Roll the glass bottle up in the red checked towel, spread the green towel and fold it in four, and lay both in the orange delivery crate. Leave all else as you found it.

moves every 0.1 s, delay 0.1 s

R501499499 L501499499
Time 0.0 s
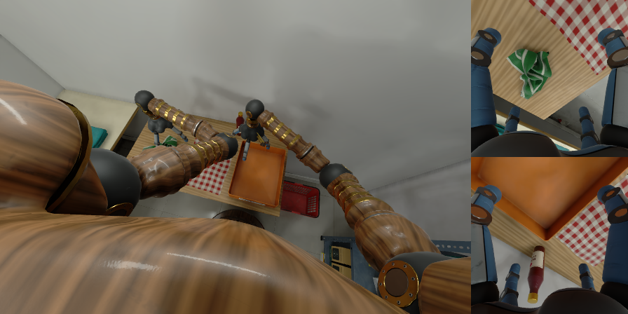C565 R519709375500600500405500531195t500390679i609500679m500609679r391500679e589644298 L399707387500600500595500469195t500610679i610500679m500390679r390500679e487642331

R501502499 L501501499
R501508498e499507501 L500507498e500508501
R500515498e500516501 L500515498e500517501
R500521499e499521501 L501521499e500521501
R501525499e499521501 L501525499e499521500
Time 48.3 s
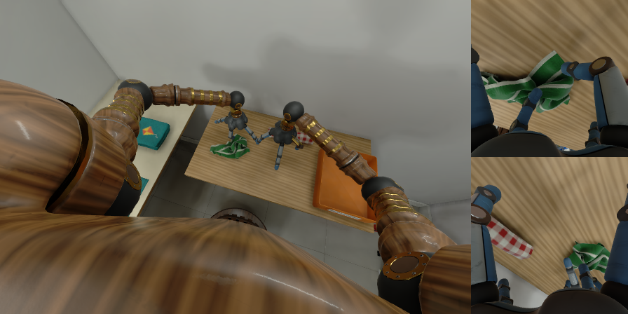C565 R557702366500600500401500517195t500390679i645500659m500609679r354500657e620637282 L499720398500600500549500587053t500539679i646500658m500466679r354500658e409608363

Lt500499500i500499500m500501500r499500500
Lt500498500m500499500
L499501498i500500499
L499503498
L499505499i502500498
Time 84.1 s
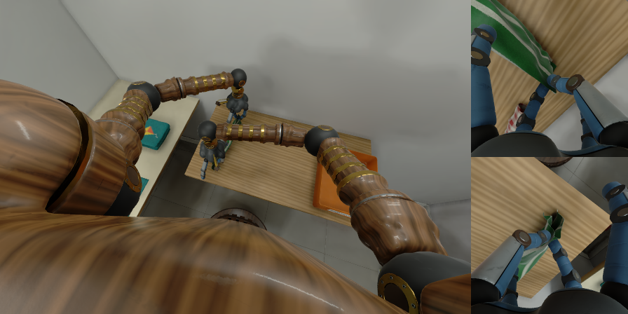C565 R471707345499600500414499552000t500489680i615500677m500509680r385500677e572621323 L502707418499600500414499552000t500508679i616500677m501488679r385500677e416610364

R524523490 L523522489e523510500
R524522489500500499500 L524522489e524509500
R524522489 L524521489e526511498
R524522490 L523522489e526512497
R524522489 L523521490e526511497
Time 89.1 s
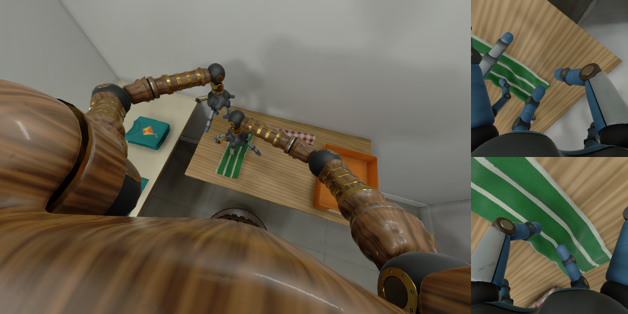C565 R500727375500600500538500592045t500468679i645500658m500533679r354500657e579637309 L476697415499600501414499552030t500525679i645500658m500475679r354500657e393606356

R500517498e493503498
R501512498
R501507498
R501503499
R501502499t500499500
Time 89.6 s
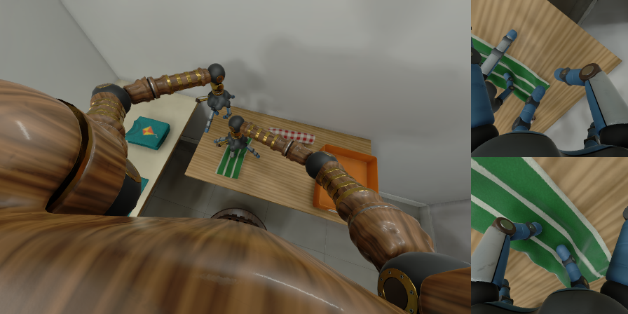C565 R499734375500600500538500593045t500468679i645500658m500533679r354500657e577639308 L476697415499600501414499552030t500525679i645500658m500475679r354500657e393606356

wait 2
Rt500499500
Rt500502500m500498500
Rt500505500m500495500
hold
Rt500504500m500496500
Rt500504500m500496500
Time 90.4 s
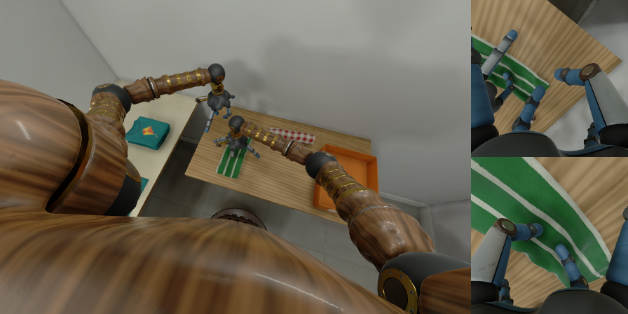C565 R499734375500600501538500593038t500471679i645500658m500529678r354500657e576639308 L476697416499600501414499552030t500525679i645500658m500475679r354500657e393606356

Rt500504500m500496500
Rt500504500
Rt500504501m500496501
Rt500504501m500496501
Rt500504500
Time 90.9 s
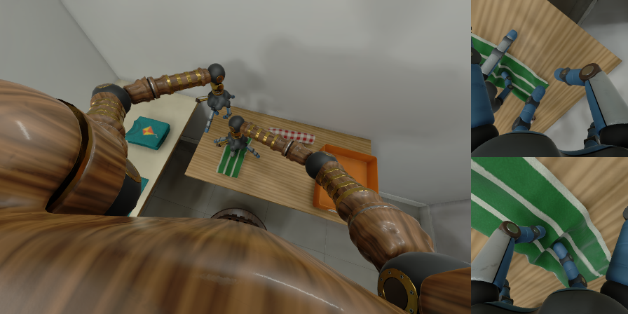C565 R499734375500600501538500593027t500477678i645500658m500524678r354500657e576639308 L476697416499600501414499552030t500525679i645500658m500475679r354500657e393606356

Rt500505500m500495500
Rt500505500m500495500
Rt500505500m500495500
Rt500505500m500496500
Rt500505500m500496500
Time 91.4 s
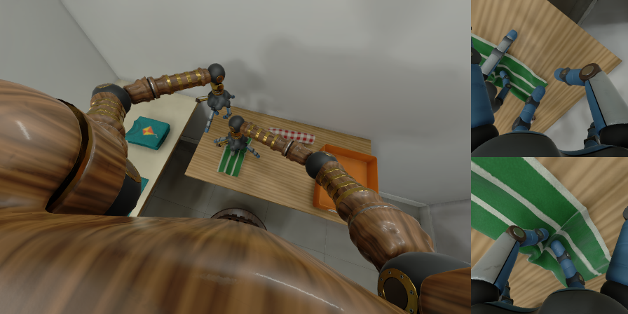C565 R499734375500600501538500593012t500485679i645500658m500517679r354500657e577639308 L476697416499600501414499552030t500525679i645500658m500475679r354500657e393606356

Rt500505500m500496500
Rt500505500m500495500
Rt500506497m500492496r501500501
Rt500516490i494500505m500478486r504500504
Rt500525483i492500506m500466476r507500506
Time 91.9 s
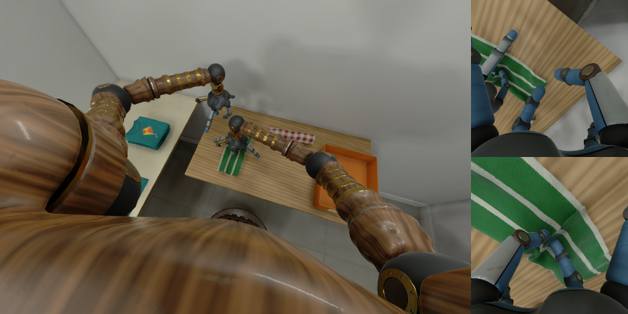C565 R499734375500600501538499593005t500489680i645500658m500514680r354500657e577639308 L476697416499600501414499552030t500525679i645500658m500475679r354500657e393606357

Rt500526482i492500506m500465474r508500506
Rt500523484i492500506r508500506
Ri492500506r508500506
Ri492500505r508500505
Ri492500505r508500505
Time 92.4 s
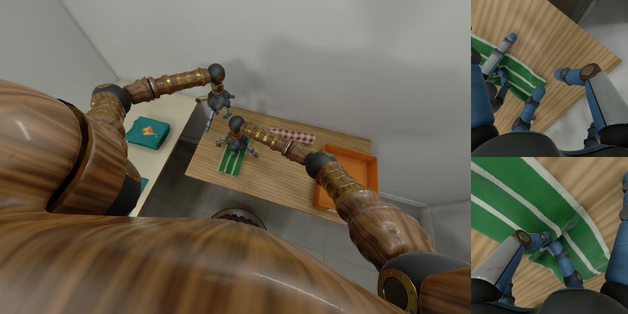C565 R499734375500600501538499593000t500492677i635500666m500511678r364500665e577639308 L476697416499600501414499552030t500525679i645500658m500475679r354500657e393606356

Ri492500505r508500505
Ri492500505r508500505
R501500498i491500505r508500505 L499498499
R501497498i491500504r509500504 L495497500
R500493498i493500503r508500504 L489496501
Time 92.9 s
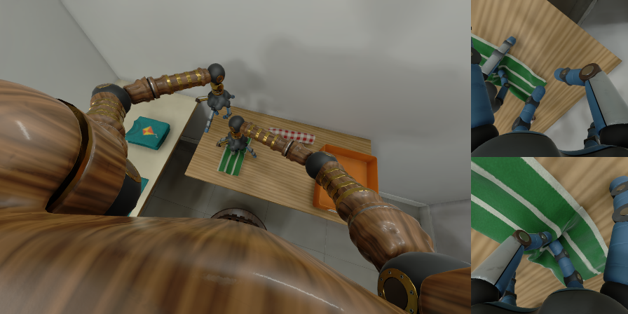C565 R499734375500600501538499593000t500492677i623500674m500511678r376500673e577639308 L476697416499600501414499552030t500525679i645500658m500475679r354500657e393606356

R500488498r506500503 L482495502e490495497
R501485499 L477494502e488493496
R501483499 L475493503
R500483499 L475492504
R500484498 L476493503
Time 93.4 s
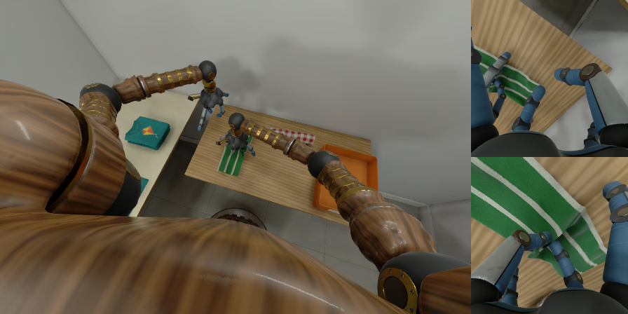C565 R500728375500600501538499593000t500492677i616500676m500511678r384500677e579638308 L466694417499600501414499552030t500525679i645500658m500475679r354500657e386603353

R501486499 L480494502
R501489499 L486496501
R501494499 L492497501
R501497499
hold
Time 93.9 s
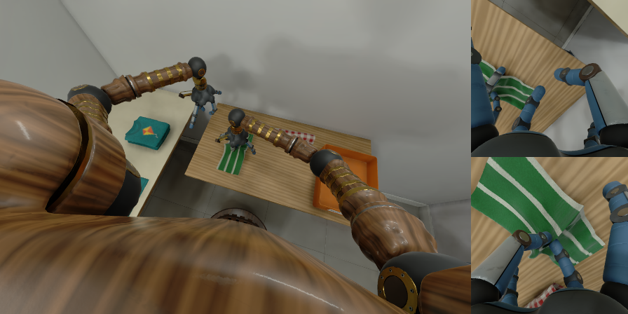C565 R500722375500600501538499593000t500492677i616500676m500511678r384500677e580637309 L456692420499600501414499552030t500525679i645500658m500475679r354500657e380602350

hold
hold
R501493499e500495506
R501485499
R501474499
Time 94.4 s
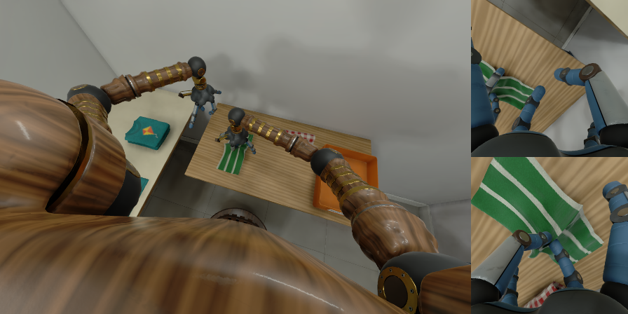C565 R500719375500600501538499593000t500492677i616500677m500511678r384500677e581636309 L456692420499600501414499552030t500525679i645500658m500475679r354500657e380601350

R500465498
R500460498e504486511
R500458499e504484513
R501459499e502486511
R501464497e501488510
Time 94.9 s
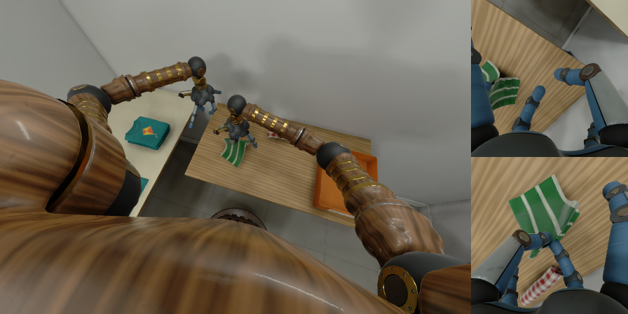C565 R499699375500600501538499593000t500492677i616500677m500511678r384500677e585631313 L456692420499600501414499552030t500525679i645500658m500475679r354500657e380601350

R499479494
R497497490
R495514484
R493526479
R490530474
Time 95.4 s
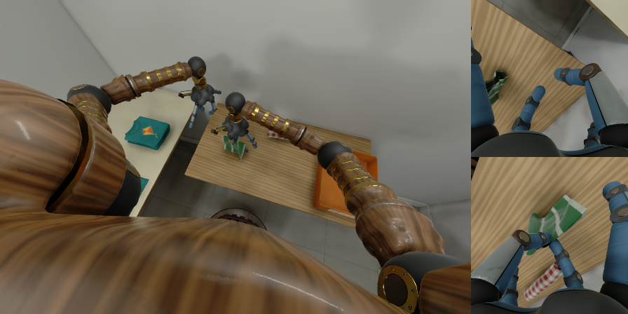C565 R497696370500600501538500593000t500492677i616500677m500511678r384500677e586630313 L456692420499600501414499552030t500525679i645500658m500475679r354500657e380601350

R489528470e495515488
R489526468e496514488
R489524468e494515486
R489523468e493515486
R489522469e494514487
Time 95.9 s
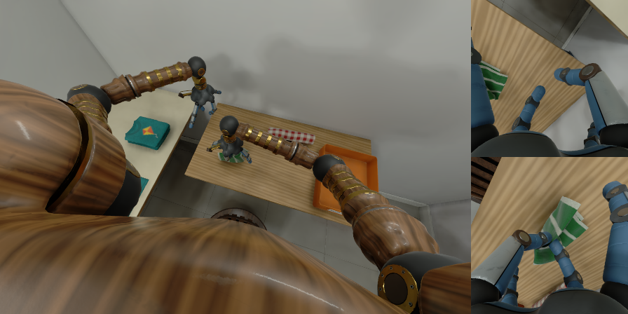C565 R491712354500600501538499593000t500492677i616500677m500511678r384500677e583640305 L456692420499600501414499552030t500525679i645500658m500475679r354500657e380601350

R489521470e493513487
R490520471e493512488
R490521472e493511488
R490520473e493511488
R491518473500500500500e493510489
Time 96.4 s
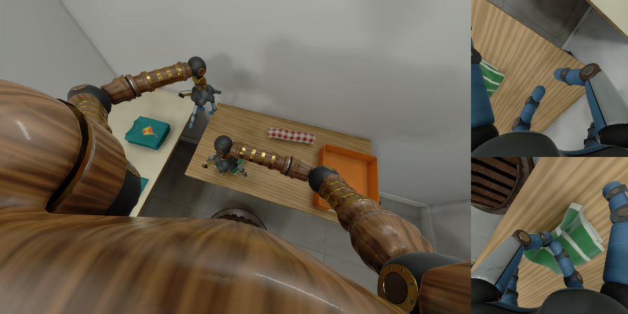C565 R484724338500600501538499593000t500492677i616500677m500511678r384500677e581648297 L456692420499600501414499552030t500525679i645500658m500475679r354500657e380602350

R492516475
R492513478
R494510482
R496507487
R498504492
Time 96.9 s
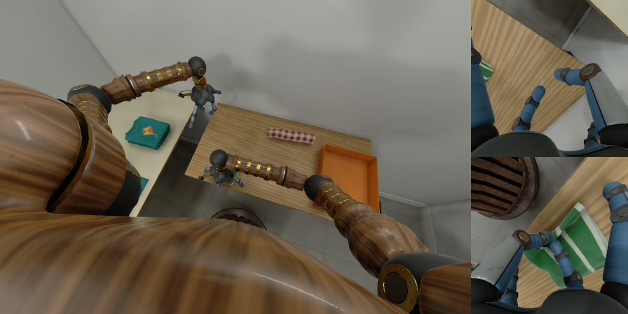C565 R480732327500600501538499593000t500492677i616500677m500511678r384500677e578653291 L456692420499600501414499552030t500525679i645500658m500475679r354500657e380601350

R499501495
hold
hold
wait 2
R501494500
R502487502e501495507
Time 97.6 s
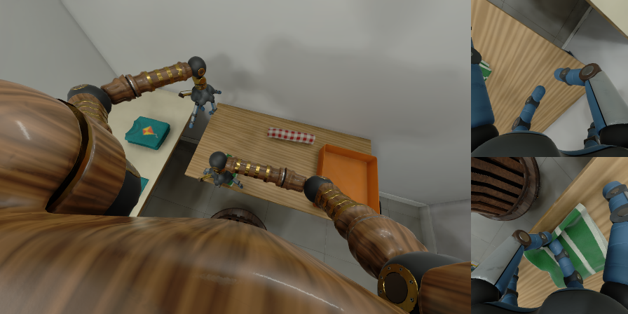C565 R479732325500600501538500593000t500492677i616500677m500511678r384500677e577654289 L456692420499600501414499552030t500525679i645500658m500475679r354500657e380601350

R503477504e503492510
R503468505e503492511
R503460506e503491513
R504455506e502489515
R504451506e501487517
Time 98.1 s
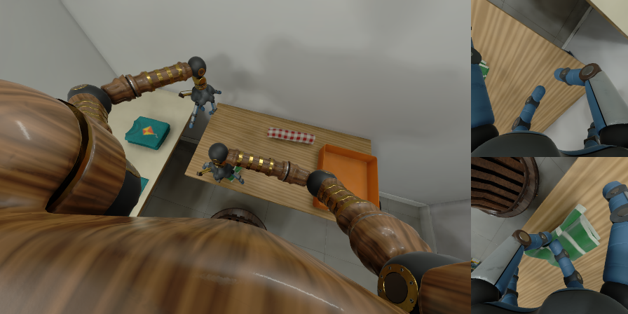C565 R480715329499600501538499593000t500492677i616500677m500511678r384500677e579650294 L456692420499600501414499552030t500525679i645500658m500475679r354500657e380601350

R503450505e499486518
R502450503e500479526
R500451499e504465538
R497452491e504454545
R495453484e501449544
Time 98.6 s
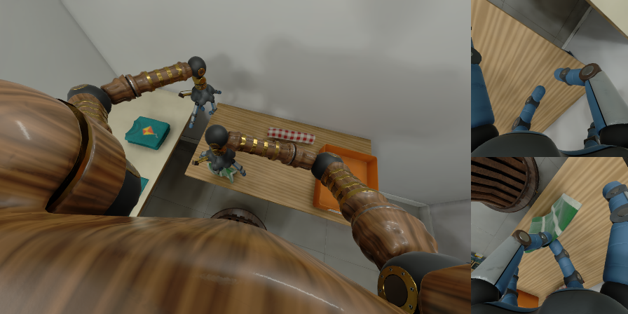C565 R481688330500600501538499593000t500492677i616500677m500511678r384500677e581639307 L456692420499600501414499552030t500525679i645500658m500475679r354500657e380601350

R493455479e498447541
R495458477e497445538
R505466481e506448530
R519476489e520455519
R535487498e537472503
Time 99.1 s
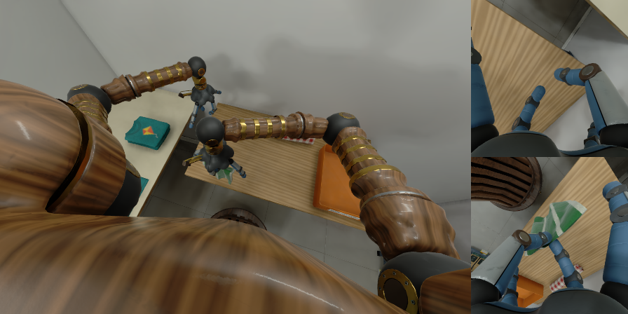C565 R481666320500600502538498593000t500492677i616500677m500511678r384500677e583610328 L456692420499600501414499552030t500525679i645500658m500475679r354500657e381601350

R546495504499500501500e549488489
R551499507499499501500e554495482
R552500508e553496478
R551500508e551493476
R550499508500500500500e550490473
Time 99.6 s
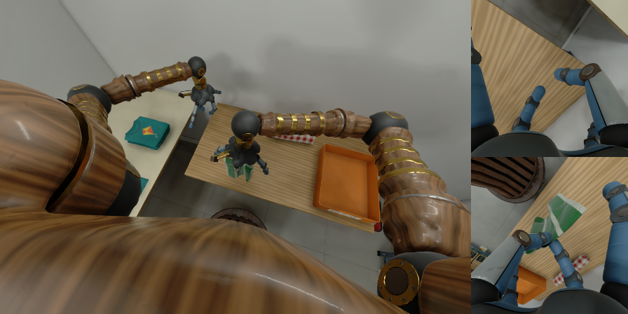C565 R506664324498600501537500593000t500492677i616500677m500511678r384500677e608602321 L456692420499600501414499552030t500525679i645500658m500475679r354500657e380602350

R550499507e549490470
R551499507500499500500e546491467
R551500508e545490465
R552500508500500500500e541487464
R551499508500500500500e538486463
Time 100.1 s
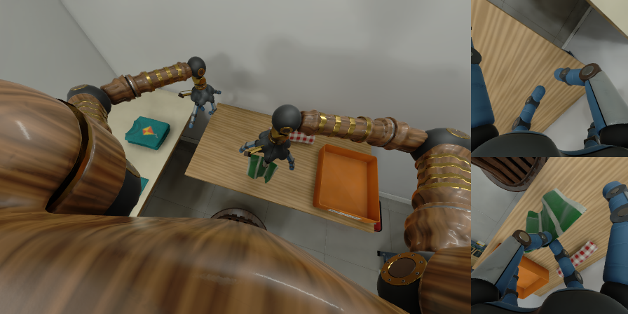C565 R534664328497600501535500593000t500492677i616500677m500511678r384500677e635597303 L455692420499600501414499552030t500525679i645500658m500475679r354500657e380602350

R551499508500499500500e534487462
R550500508e531492460
R550500508501500500500e526499458
R551499508
R551499508500500500500
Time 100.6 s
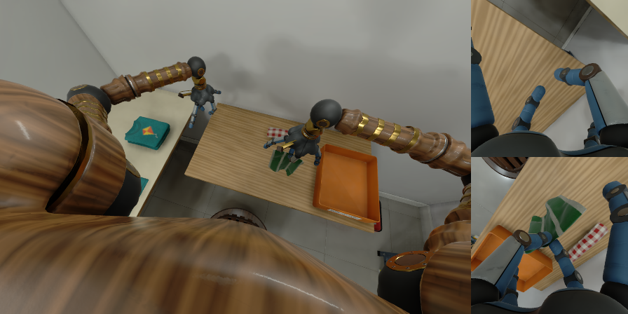C565 R563664333496600502534500594000t500492677i616500677m500511678r384500677e653592280 L455692420499600501414499552030t500525679i645500658m500475679r354500657e379601350

R551499508
R551500508500499500500e515489468
R550500508e513488471
R550499508501500500500e510490474
R550499508e509492475
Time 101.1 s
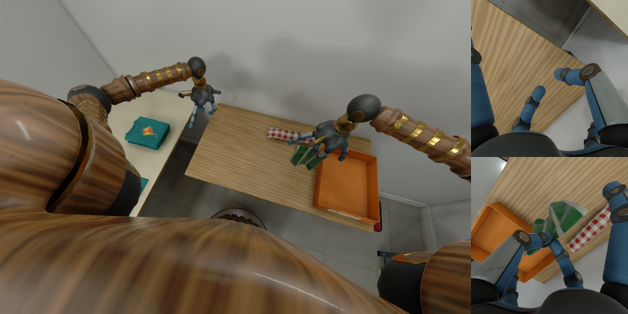C565 R591665338495600502533500594000t500492677i616500677m500511678r384500677e662587260 L455692420499600501414499552030t500525679i645500658m500475679r354500657e379602350

R550499508501500500500e507492479
R550499508e505493483
R550499508500499500500e504494486
R550500508e503495489
R550500508500500500500e502497492
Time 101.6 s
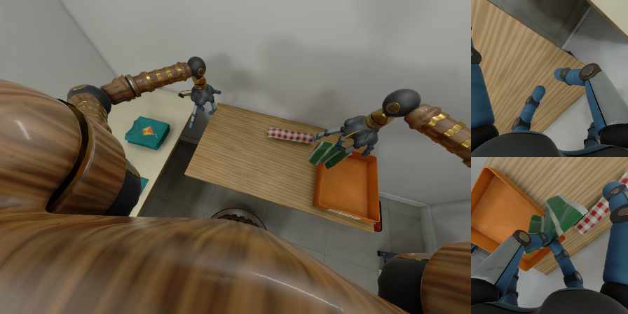C565 R620664343493600502532500595000t500492677i616500677m500511678r384500677e666583247 L455692420499600501414499552030t500525679i645500658m500475679r354500657e379602350

R550499508501500500500e502495494
R549499508e501496498
R547499508501500500500e500498502
R543499507e500498504
R533499505e500497505
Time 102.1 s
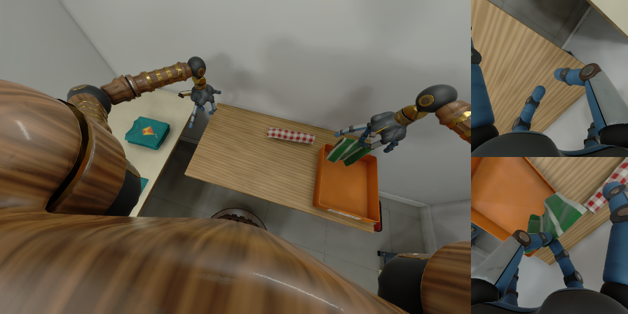C565 R647665348491600503532500595000t500492677i616500677m500511678r384500677e667580243 L455692420499600501414499552030t500525679i645500658m500475679r354500657e379601350

R520498503500499499500
R509498501
R501499499
hold
hold
